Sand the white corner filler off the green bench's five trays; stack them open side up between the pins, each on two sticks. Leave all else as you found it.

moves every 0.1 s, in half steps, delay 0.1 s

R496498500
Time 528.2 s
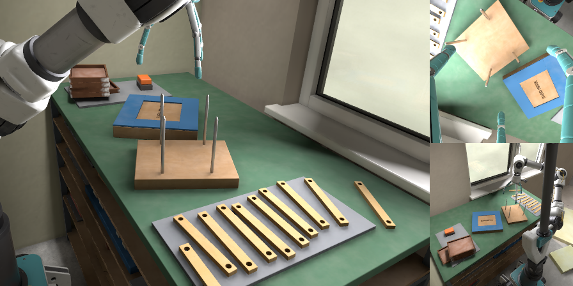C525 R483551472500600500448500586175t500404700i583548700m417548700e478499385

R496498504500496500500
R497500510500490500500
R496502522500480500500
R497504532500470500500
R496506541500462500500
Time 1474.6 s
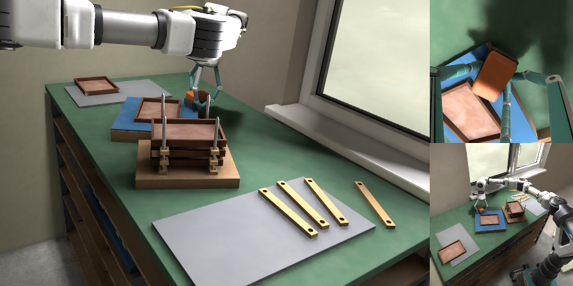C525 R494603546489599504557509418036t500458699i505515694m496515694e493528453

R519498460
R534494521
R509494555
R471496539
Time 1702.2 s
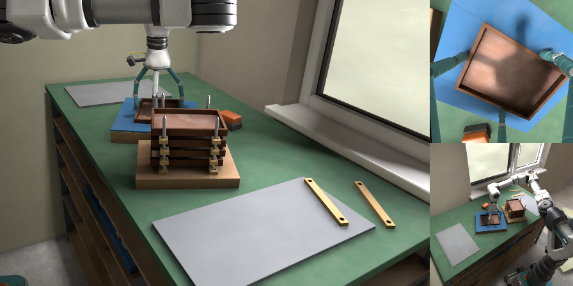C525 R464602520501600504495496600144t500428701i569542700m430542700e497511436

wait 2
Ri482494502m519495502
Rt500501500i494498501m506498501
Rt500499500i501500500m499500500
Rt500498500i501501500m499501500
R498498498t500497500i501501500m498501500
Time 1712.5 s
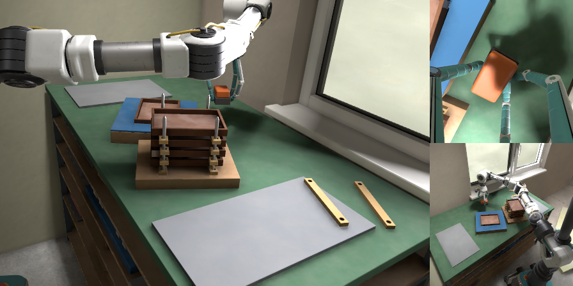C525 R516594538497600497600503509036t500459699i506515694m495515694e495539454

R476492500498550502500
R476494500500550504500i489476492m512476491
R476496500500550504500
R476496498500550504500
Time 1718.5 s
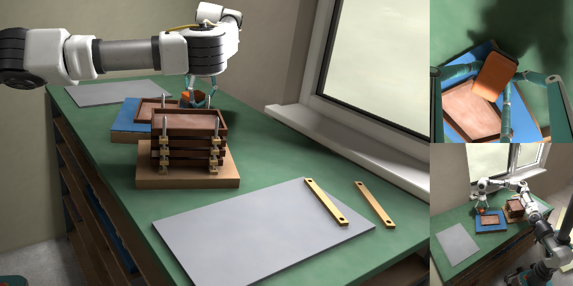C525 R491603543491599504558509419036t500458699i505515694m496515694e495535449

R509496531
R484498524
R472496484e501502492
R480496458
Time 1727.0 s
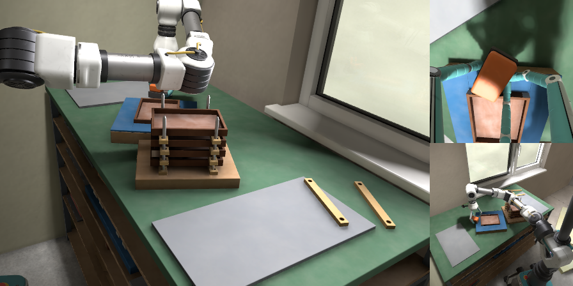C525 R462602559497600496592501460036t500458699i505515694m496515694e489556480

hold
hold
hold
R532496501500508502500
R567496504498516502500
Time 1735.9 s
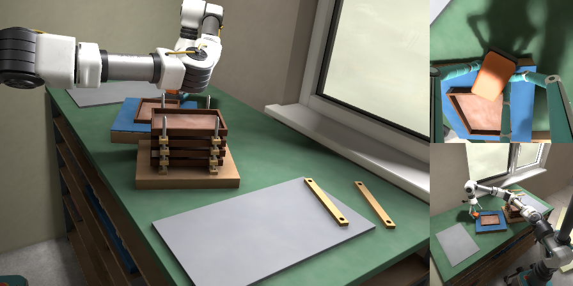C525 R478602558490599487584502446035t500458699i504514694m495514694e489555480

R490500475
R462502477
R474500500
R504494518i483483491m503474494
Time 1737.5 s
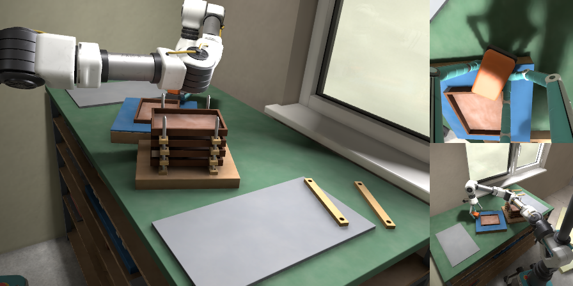C525 R477602556490599488584502446035t500456699i506513694m498513693e489555479

R525490510
R521492490i488483492m509473491
R490500475i490483493m511473491
R464502479
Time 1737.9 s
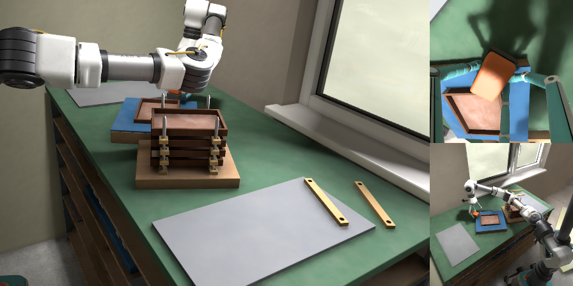C525 R480602557490599487584502446035t500457699i503513694m494513694e488556481

R474500502
R504494518i484484491m503474493
R525490510
R523492490i487483492m508473491
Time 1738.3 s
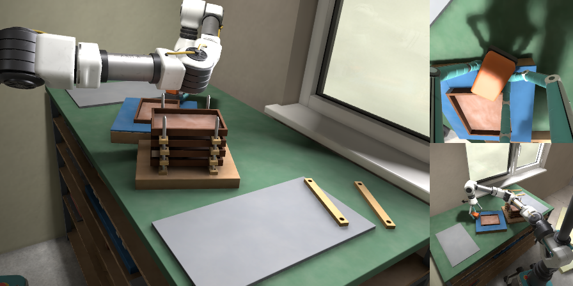C525 R478602558490599487584502446035t500457699i504513694m495514694e489556480

R490498475i490483493
R462502479
R474500502
R504494518i485484492m504474493
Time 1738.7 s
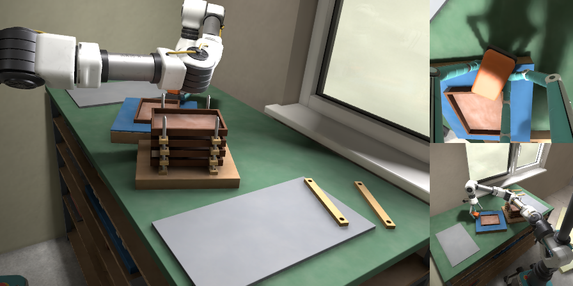C525 R477602556490599488584502446035t500456699i506513694m498513693e489555479

R525490510
R523494490t500536491i489483493m508473491
R490500475i491483494m511473491
R460504479
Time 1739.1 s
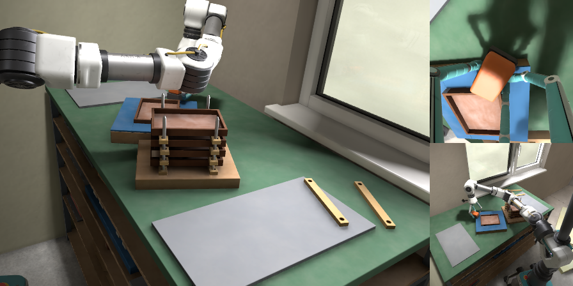C525 R480602557490599487584502446035t500457699i503513693m494513694e488556481

R454502504m509474492
R462496525500498500500i486484492m504474493
R458492524506490497500
R445492511512482495500i488483493m508473492
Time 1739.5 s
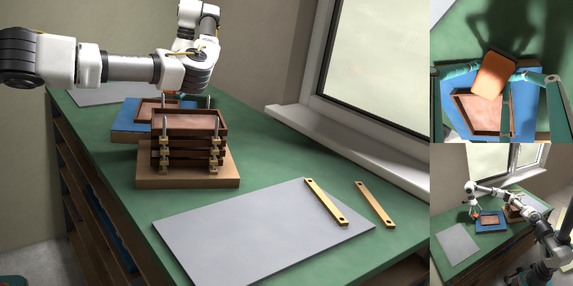C525 R474603558490599487584502446035t500456699i504513694m495513694e488556481

R429494492515474493500
R426492485517472492500i490483494m510473491
R443496487512480495500
hold
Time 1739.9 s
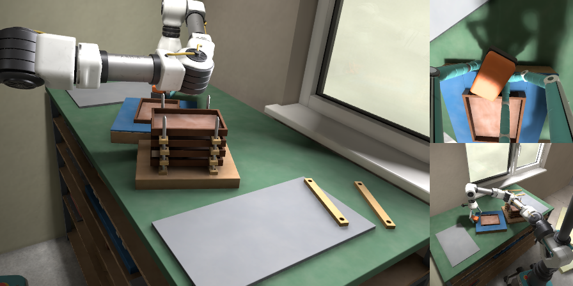C525 R464602559496600495591502458035t500456699i503513694m495513694e488556480

R488496495502496500500
hold
hold
hold
R534496503496510504500
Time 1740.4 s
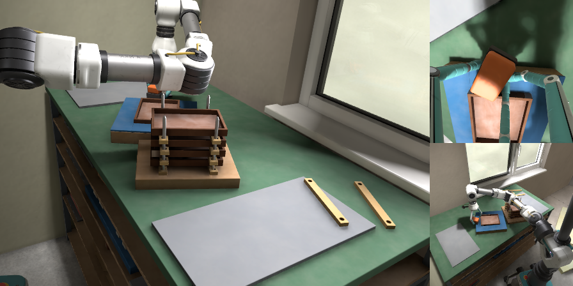C525 R461602558496600496592502461035t500456699i503513694m495513694e489556479

R571496506491518507500
R601494509487526507500i491483493m511474490
R605496505485526507500
R579496489488520505500
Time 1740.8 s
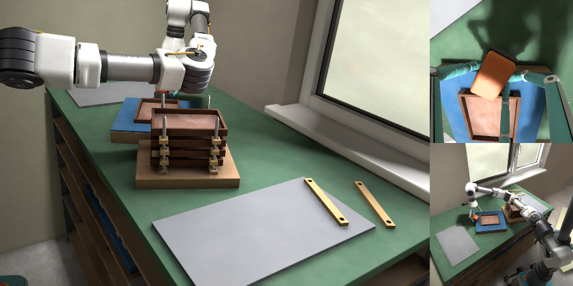C525 R470602559493599492589503454035t500456699i503513694m495513694e489556480

R544496472
R495500466
R464502475500500498500
R474500502
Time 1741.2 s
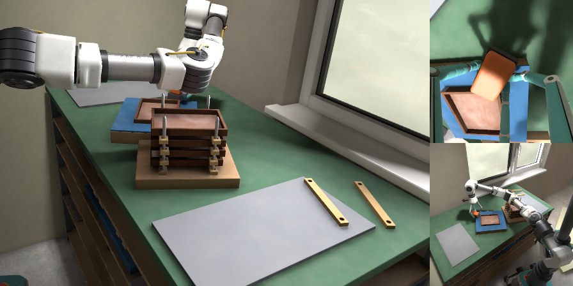C525 R480602557489599488584503446034t500456699i504513694m496513694e489555479

R504494518m505475492
R525490510
R523492490m507474492
R490498475
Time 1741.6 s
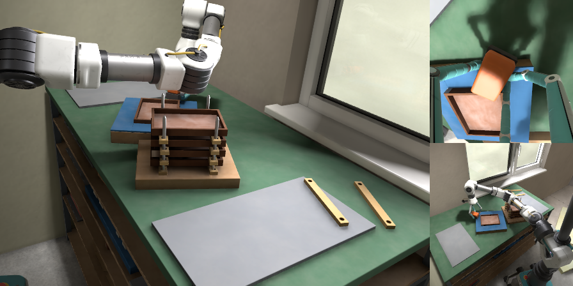C525 R479602558490599488585502447035t500456698i505513694m496513693e488556481

R464502479
R474502502
R506494520
R525490510
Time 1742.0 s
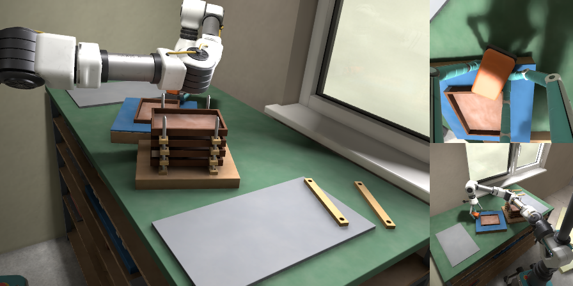C525 R477603556490599488585502447035t500456698i507512694m498513693e489555479

R521492490
R490500475
R462502477
R474500502
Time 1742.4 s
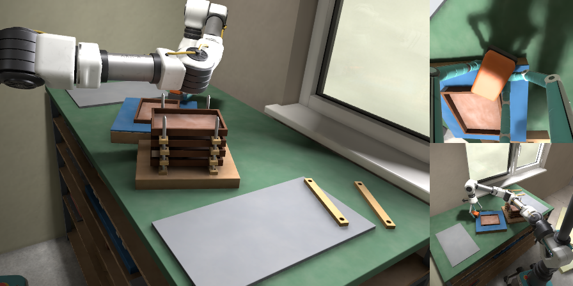C525 R480602556490599488584502446035t500456698i506512694m497513693e489555479

R504494520i487485493m504474493
R525490510
R521494490m507473492
R490500475
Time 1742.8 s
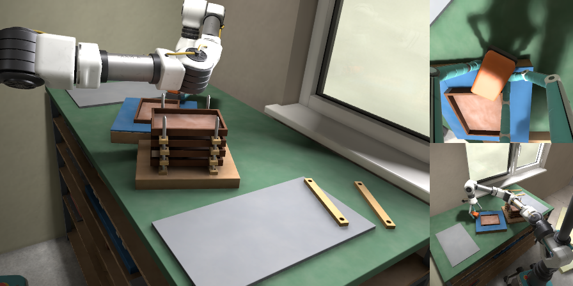C525 R479602558490599488585502447035t500456698i505513694m496513694e488556481

R460502478
R454502504e493506515
R464496523500498500500
R460492524506492497500
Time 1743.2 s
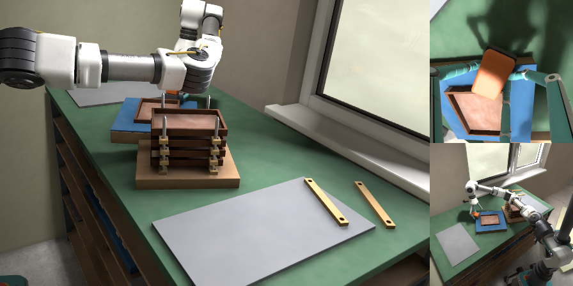C525 R476603556490599488585502447034t500456698i506512694m498513693e489555479

R443494511512482495500
R427494494515476493500
R422494485515474493500
R443494489512480495500
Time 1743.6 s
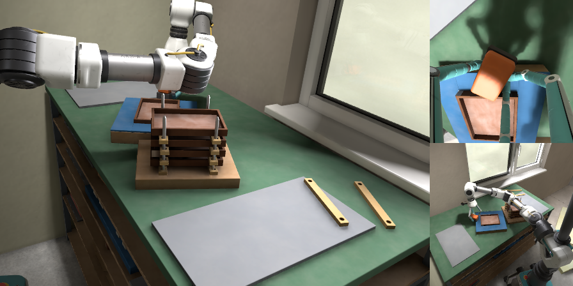C525 R468602559493599492589502454035t500456698i505513694m496513694e488556481

R467496493
hold
hold
hold
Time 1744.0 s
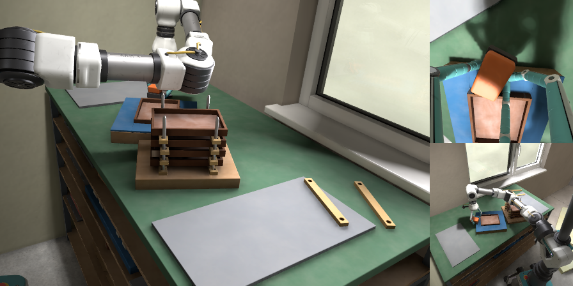C525 R461602558496600496592502462035t500456698i505513694m496513694e489556479

R526496500494510503500
R554496501490520505500i490485494m508472491
R577496503485528507500
R580496501485530507500
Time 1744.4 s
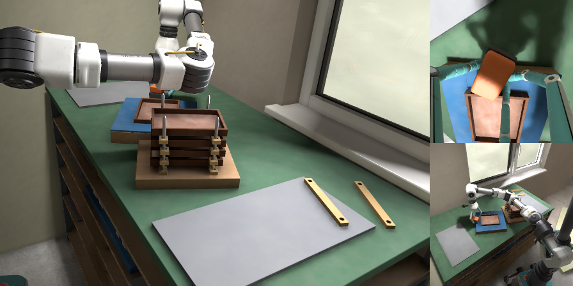C525 R465602558495600494591502458035t500456698i505513694m496513694e489556479

R563494490488522505500
R538496476
R501500472
R476504478
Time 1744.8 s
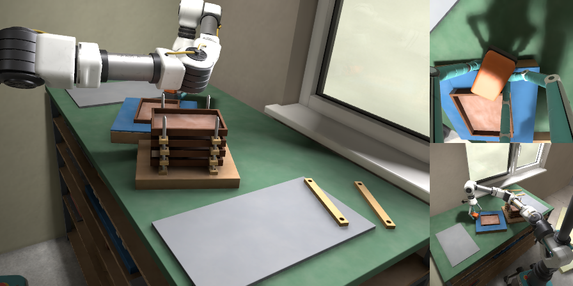C525 R476602557490599488584502446035t500456698i505513694m496513694e489555480

R476502504
R486496525500498500500m505473492
R474492524506490497500
R451494512512480495500m508472491
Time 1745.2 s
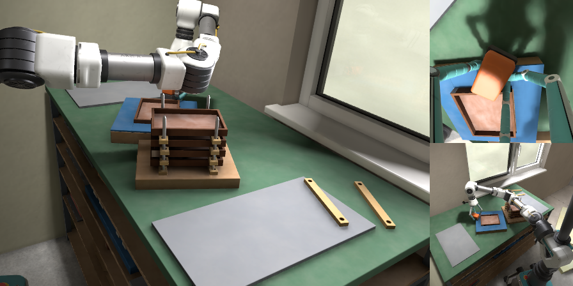C525 R474603557490599488584502445035t500456698i505513694m496513694e489556480

R429494494515472493500
R425494487515472493500
R443494489512480495500
hold
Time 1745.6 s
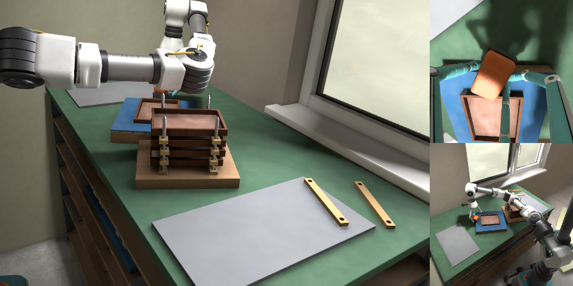C525 R465602559495600494590502457035t500456698i505513694m496513694e489556480

hold
hold
hold
R496496500500492500500
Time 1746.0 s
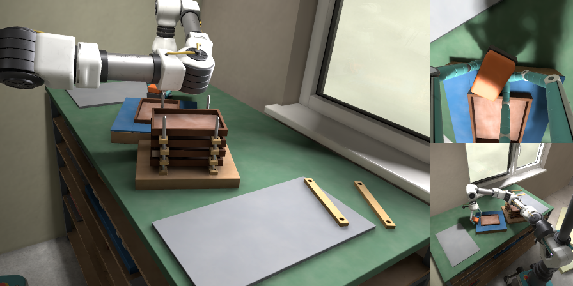C525 R461602558496600496592502461035t500456698i505513694m496513694e489556479

R494496505500486500500
R493496509500474502500
R489496513500466502500
R489498515500458502500
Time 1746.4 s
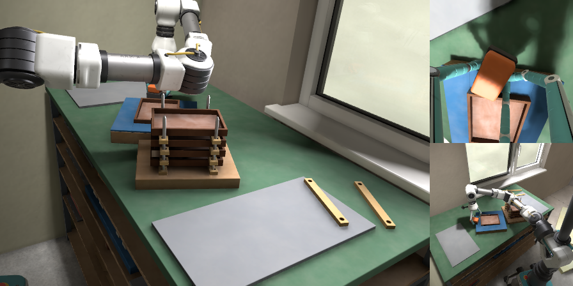C525 R461602559496600496595503470035t500456698i505513694m496513694e488556480

R485498515500454502500
R485496517500452502500
R485496517500452502500
R485496517500452502500e488502523
